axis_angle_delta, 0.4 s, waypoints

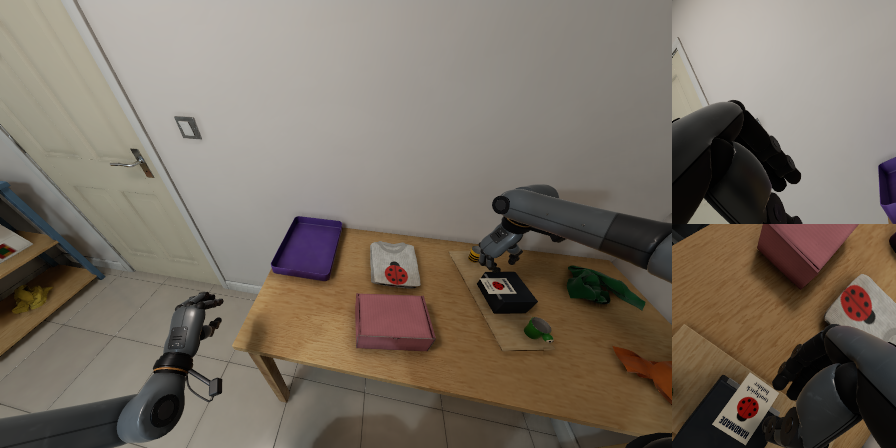R 545 -518 962, -1 -57 -82, 3 82 -57, 26, tips 17 25 123, 25 68 124, 6 68 124, -13 40 66. L 445 290 962, 82 -6 -57, -57 -8 -82, 34, tips 11 1 123, 24 -48 124, 6 -51 124, -13 -49 121. Base. Camera 131 -4 1485, 76 -3 -65, -4 -100 0

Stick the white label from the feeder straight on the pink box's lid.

right position: 0.3 0.2 -11.1; rotation: -0.10 0.98 0.19 0.2; gripper: 2.7; thumb: 0.0 0.0 0.0; index: 0.0 0.0 0.0; ring: 0.0 0.0 0.0
left position: 0.2 0.1 -0.1; rotation: -0.19 0.98 0.05 0.1; gripper: 3.4; thumb: 0.0 0.0 0.0; index: 0.0 0.0 0.0; middle: 0.0 0.0 0.0; ring: 0.0 0.0 0.0
base: 0.0 0.0 0.0
